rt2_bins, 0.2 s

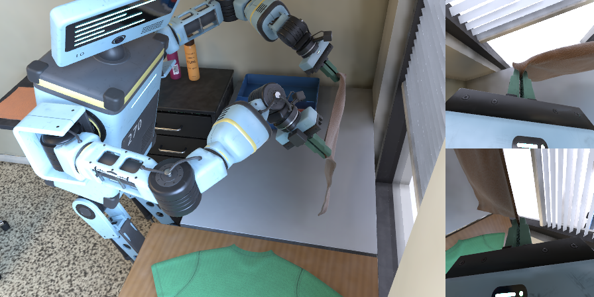R 651 -62 330, 71 2 -70, 70 1 71, 3. L 651 317 321, 71 0 -71, -35 -87 -35, 4. Base. Camera 670 -860 1038, -26 71 -66, 96 27 -8

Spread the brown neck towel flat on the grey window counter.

0 128 128 128 128 128 128 255 128 128 128 128 128 128 250 128 128 128
